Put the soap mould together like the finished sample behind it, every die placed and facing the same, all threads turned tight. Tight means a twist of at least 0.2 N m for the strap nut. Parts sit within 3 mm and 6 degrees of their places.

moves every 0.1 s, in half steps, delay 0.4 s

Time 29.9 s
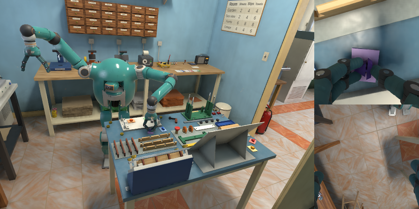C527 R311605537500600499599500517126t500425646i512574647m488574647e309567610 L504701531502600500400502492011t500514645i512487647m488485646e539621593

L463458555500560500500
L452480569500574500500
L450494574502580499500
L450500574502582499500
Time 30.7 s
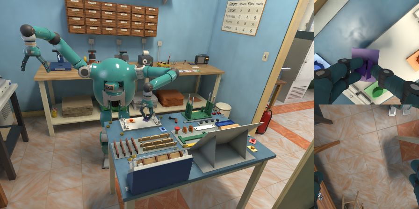C527 R311605537500600499599500517126t500425646i512574647m488574647e309567610 L494682545502600499411502546011t500514645i512487647m488485646e542611600

L482546524500528500500
L493548511501512502500
L497542503
L500524500
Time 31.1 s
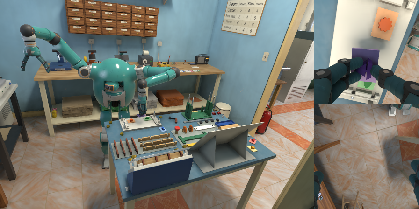C527 R311605537500600499599500517126t500425646i512574647m488574647e309567609 L482685562501600499455502589011t500514645i512487647m488485646e543612601

L500508500500500500500
hold
hold
L502506499497496499500m500509496
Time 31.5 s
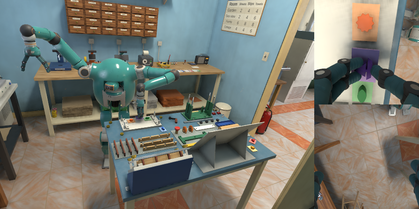C527 R311605537500600499599500517126t500425646i512574647m488574647e309567609 L481693564500600499463501593011t500514645i512487647m488485646e543615600

L501512497495494497500
L501512497
L500510500
L500508500
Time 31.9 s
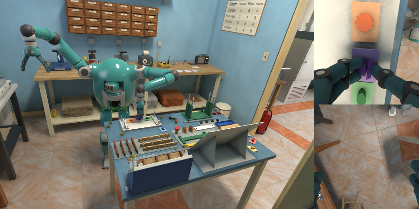C527 R311605537500600499599500517126t500425646i512574647m488574647e309567609 L481695564501600498462502592011t500514645i512487647m488485646e543616600

L500506500
L500504500
hold
hold
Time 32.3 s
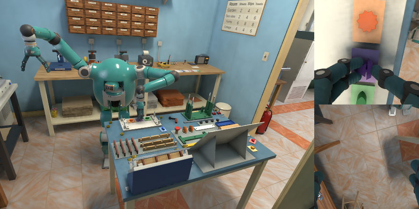C527 R311605537500600499599500517126t500425646i512574647m488574647e309567609 L481697564502600497460504592011t500514645i512487647m488485646e543617599

hold
Lt500491497i500508497m500507498
L500500500t500497499i500503499m500502499
Lt500501500i500499500m500499500
Lt500502500i500498500m500498500
Lt500502500i500498500m500498500
hold
Lt500503500i500496500m500497500
L500496500t500507500i500491500m500492500
L500488500
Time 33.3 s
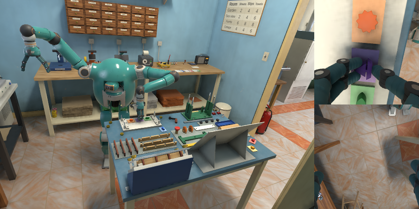C527 R311605537500600499599500517126t500425646i512574647m488574647e309567609 L481698563502600497460504592015t500516645i512485647m488483646e543618599

L500470500t500505500i500495499m500496500
L504454499500496500500t500502500i500499499m500500501
L520448490500480500500i500501500m500502500e507466521
L543454478500458500500
L567472467501434502500m500501500
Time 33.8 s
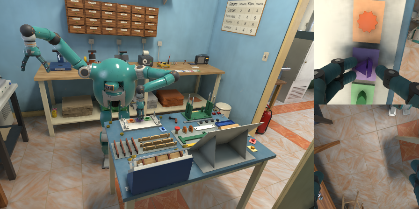C527 R311605537500600499599500517126t500425646i512574647m488574647e309567609 L481696563502600497460504592029t500523645i512477647m488476646e543617599

L584492459501418504500
L591500455501412502500
L591500455501410502500
L591500455501410502500e506498513
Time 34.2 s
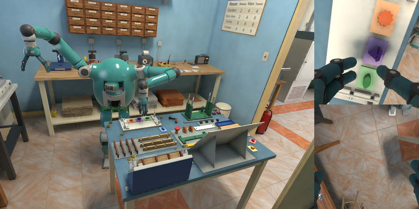C527 R311605537500600499599500517126t500425646i512574647m488574647e309567610 L488685560502600497441504580029t500524645i512477647m488477646e545611604

L589500456500412500500e501498504
L585500457500416500500e499500498
L576504462502424499500
L554512473499448498500
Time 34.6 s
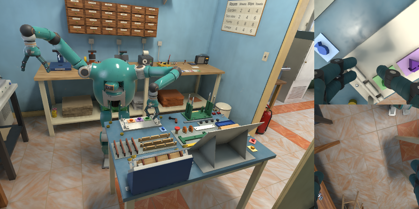C527 R311605537500600499599500517126t500425646i512574647m488574647e309567610 L507685551501600499403501525029t500524645i512477647m488477647e548611611

L529524487499472498500
L511518495499488498500
hold
L500500500
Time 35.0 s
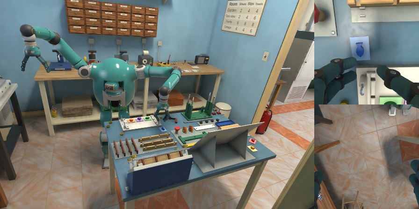C527 R311605537500600499599500517126t500425646i512574647m488574647e309567610 L526686541501600501407502463029t500524645i512477647m488477647e548612610

hold
L500504500
L501520502
L499540504
L499546504
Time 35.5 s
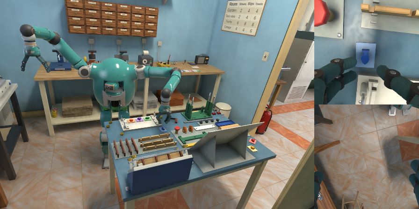C527 R311605537500600499599500517126t500425646i512574647m488574647e309567610 L527689541502600501409502458029t500524645i512477647m488477647e548613609

L500544500t500496500i500505500m500504500
L500536500t500495500m500505500
L500524500i500506500m500505500
L501512502t500495500i500506500m500505500
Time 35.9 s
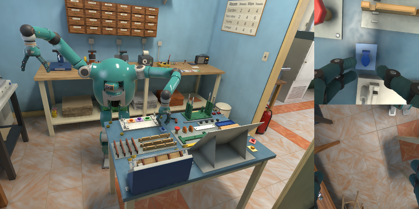C527 R311605537500600499599500517126t500425646i512574647m488574647e309567610 L527693541502600501409502458029t500524645i512477647m488477647e548615609

Lt500495500i500506500m500505500
Lt500495500i500506500m500505500
Lt500501500i500501500m500505500
Lt500501500m500505500
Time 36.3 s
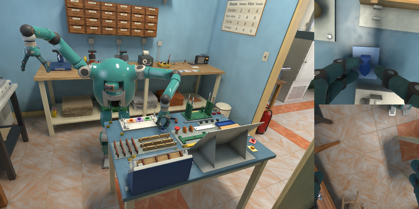C527 R311605537500600499599500517126t500425646i512574647m488574647e309567610 L527701541502600501409502458021t500520645i512482647m488481647e548618608

Lm500506500
Lm500506500
Lt500496499i500504499m500502499
Lt500490496i500508497m500505497
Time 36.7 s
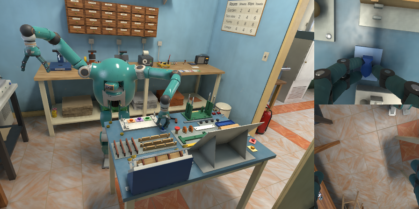C527 R311605537500600499599500517126t500425646i512574647m488574647e309567610 L527701542502600501409502458013t500516646i512485648m488487647e548618608

Lt500486494i500511496m500508495
L499496498t500486494m500509495
L499478498t500487495i500510496m500509496
L498456501501498502500
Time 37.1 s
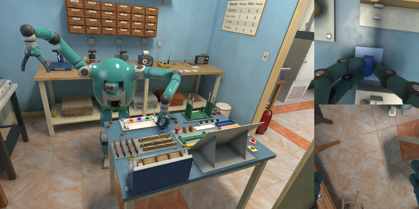C527 R311605537500600499599500517126t500425646i512574647m488574647e309567610 L527701542502600501409502458013t500518646i512486647m488490648e548618608

L494426502501494502500
L486410502500484500500e500462513
L459432509500456500500
L431468513500426500500
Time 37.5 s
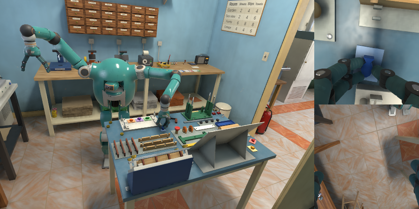C527 R311605537500600499599500517126t500425646i512574647m488574647e309567610 L527699541502600501409502458010t500516645i512487647m488490646e548617608

L417492515501414502500
L417498515501412502500
L417500515503410501500e484490469
L417500515503410501500
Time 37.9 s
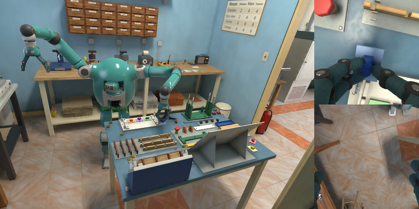C527 R311605537500600499599500517126t500425646i512574647m488574647e309567610 L521683543501600501422502437010t500515645i512487647m488490646e547610610

L419502517502410499500
L423508515502416499500
L443530511500436500500
L464548507501460502500
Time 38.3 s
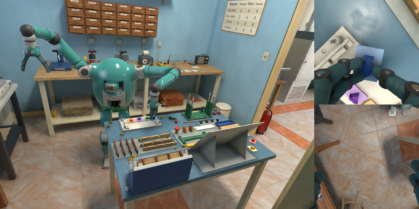C527 R311605537500600499599500517126t500425646i512574647m488574647e309567610 L505682546501600502470502405010t500515645i512487647m488490646e545609605

L482552503501480502500
L494546502
L500528500500498500500
hold
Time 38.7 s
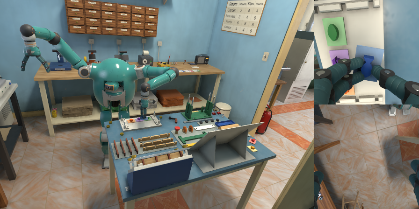C527 R311605537500600499599500517126t500425646i512574647m488574647e309567610 L488687549500600503532502405010t500515645i512487647m488490646e540612597

hold
hold
L497506503504488499500e493498492
L493512504507478496500
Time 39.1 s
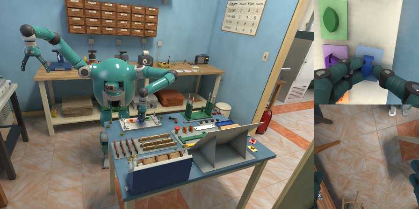C527 R311605537500600499599500517126t500425646i512574647m488574647e309567609 L486695549500600503537503407010t500515645i512487647m488490646e540615595

L494512502505484496500
L498510501
L500508500
L500506500
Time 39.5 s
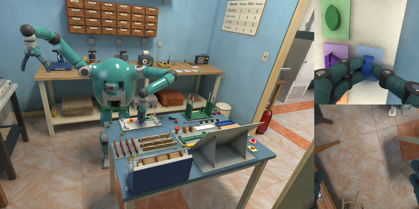C527 R311605537500600499599500517126t500425646i512574647m488574647e309567610 L486696550501600505545505411010t500515645i512487647m488490646e538615593

L500504500t500488496i500511496
Lt500490496i500510496m500507497
Lt500489496i500511496m500508497
Lm500509497
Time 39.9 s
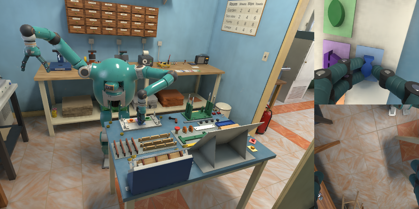C527 R311605537500600499599500517126t500425646i512574647m488574647e309567609 L486698550501600506547505412010t500515645i512487647m488490646e538615593

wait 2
Lt500491497i500508497m500507498
Lt500497499i500503499m500502499
Lt500501500i500499500m500499500
Lt500502500i500498500m500498500
Lt500502500i500498500m500498500
L500500500
Lt500504500i500497500m500496500
L500494500t500508500i500493500m500490500
L500488500t500507500
L500476500t500503500
L500464500
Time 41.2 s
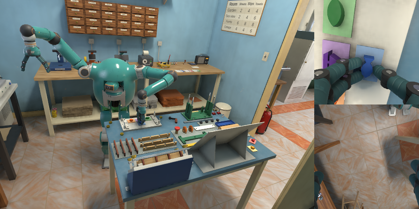C527 R311605537500600499599500517126t500425646i512574647m488574647e309567609 L485698550501600506547505412016t500519645i512484647m488487647e538616592

L500446500
L500436500
L500444500
L500460500
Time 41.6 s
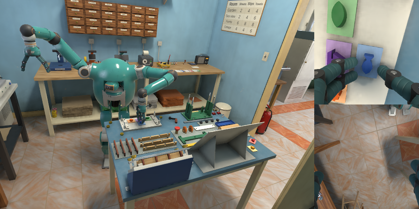C527 R311605537500600499599500517126t500425646i512574647m488574647e309567610 L486694550501600506547505412029t500525645i512478647m488479647e538614593

L500480500
L500494500
Le498490501
hold
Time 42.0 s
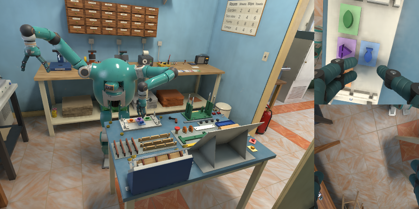C527 R311605537500600499599500517126t500425646i512574647m488574647e309567610 L485682550501600506547505412029t500524645i512478647m488478647e539609595

hold
hold
hold
hold
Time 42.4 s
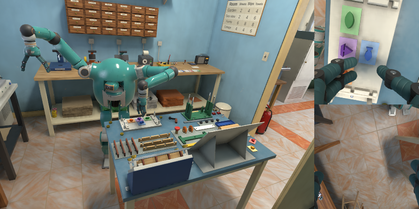C527 R311605537500600499599500517126t500425646i512574647m488574647e309567610 L486680550501600506547505412029t500524645i512478647m488478647e539608596

B499502499
B499505498
B498507496
B497509495
B497511494
B496513493
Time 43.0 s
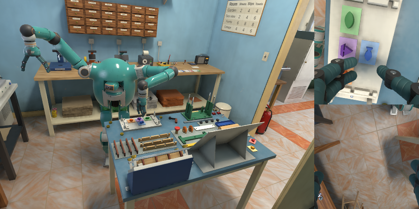C527 R311605537500600499599500517126t500425646i512574647m488574647e310567610 L485680550501600506547505412029t500524645i512478647m488478647e539607596

B495515491
B495517490
B495519489
B494521488
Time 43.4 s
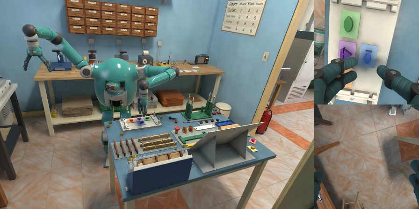C527 R313605541500600499599500515126t500425646i512574647m488574647e314567614 L488680551501600506546505411029t500524645i512478647m488478647e543607596

B493523487
B492524486
B492526485
B492528484
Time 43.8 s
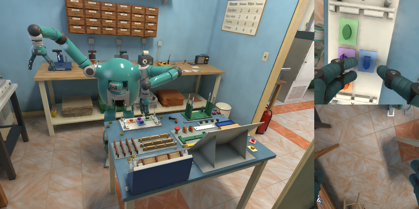C527 R316605547500600499599500512126t500425646i512574647m488574647e319567619 L492680552502600506543505410029t500524645i512478647m488478647e547607595

B491530483
B491531483
B491532482
B490533481
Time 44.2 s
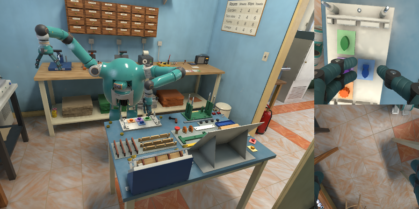C527 R322605557500600499600500508126t500425646i512574647m488574647e327567629 L497680554502600506539505408029t500524645i512478647m488478647e554607595

B490535480
B489536480
B489537479
B489538479
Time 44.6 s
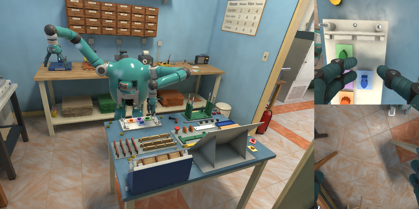C527 R330605568500600499600500503126t500425646i512574647m488574647e339567639 L505680555502600506534505406029t500524645i512478647m488478647e564607593

B489538478
B489538478
B489539478
B488540478
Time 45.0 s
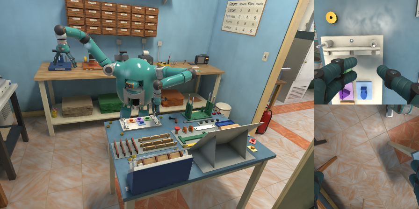C527 R340605580500600499600500497126t500425646i512574647m488574647e354567651 L514680557503600506528505404029t500524645i512478647m488478647e575607591

B488540477
B489540477
B489540477
B488540477
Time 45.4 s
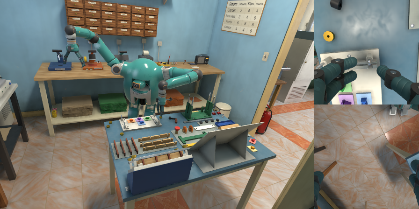C527 R352605593500600499599500490126t500425646i512574647m488574647e370567663 L523680558503600506522505403029t500524645i512478647m488478647e587607588

B488540478
B489539478
B489538478
B489538478
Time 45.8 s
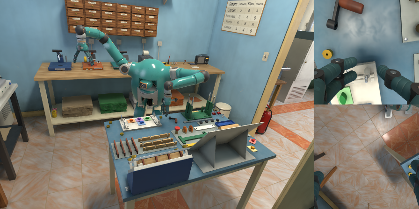C527 R366605607500600499598500482126t500425646i512574647m488574647e392567676 L535680558503600506514505401029t500524645i512478647m488478647e602607582

B489537479
B489536480
B490536480
B490535480
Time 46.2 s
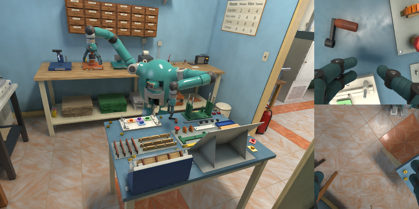C527 R378605617500600499597500476126t500425646i512574647m488574647e406567683 L544680558504600505508505400029t500524645i512478647m488478647e610607579

B490533481
B491531482
B491530483
B491529484
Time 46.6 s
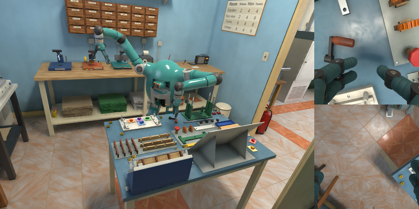C527 R392605626500600499595500470126t500425646i512574647m488574647e424567691 L553680557504600505502505400029t500524645i512478647m488478647e621607573

B492527485
B493526485
B493524486
B493522488
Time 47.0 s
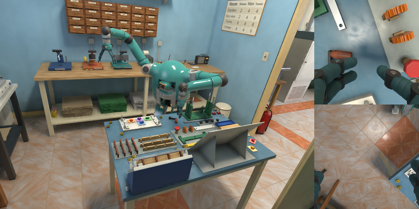C527 R404605634499600499593500464126t500425646i512574647m488574647e439567697 L560680556504600505496505400029t500524645i512478647m488478647e629607568

B494520489
B495518490
B495516491
B495514492
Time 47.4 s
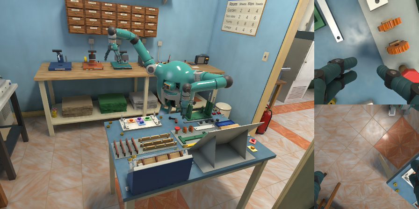C527 R415605640499600499592500460126t500425646i512574647m488574647e455567701 L568680554504600505491505401029t500524645i512478647m488478647e638607563

B496512493
B497510494
B498508495
B499505497
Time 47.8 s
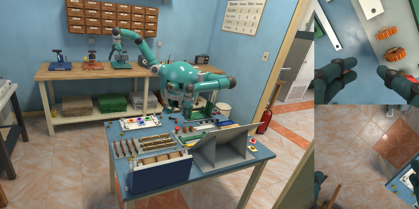C527 R421605643499600499590500457126t500425646i512574647m488574647e461567703 L572680553505600504488505401029t500524645i512478647m488478647e641607560

B499503498
hold
hold
hold
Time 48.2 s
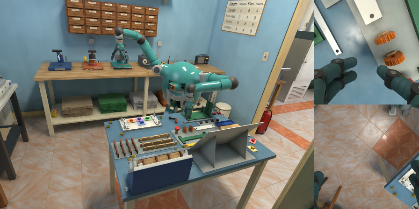C527 R426605645499600499590500455126t500425646i512574647m488574647e467567704 L574680552505600504486505401029t500524645i512478647m488478647e644607558

L504500501
L526500505500502500500
L556500509500506500500
L588500515499508502500
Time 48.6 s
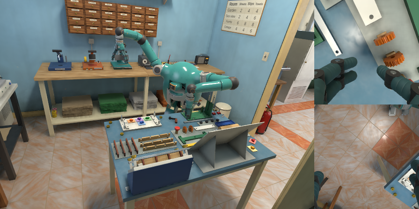C527 R426605646499600499589500455126t500425646i512574647m488574647e468567705 L574680552505600504486505401029t500524645i512478647m488478647e644607558

L613500519499510502500
L623500522500512500500
L625500520500512500500
L625500520500510500500
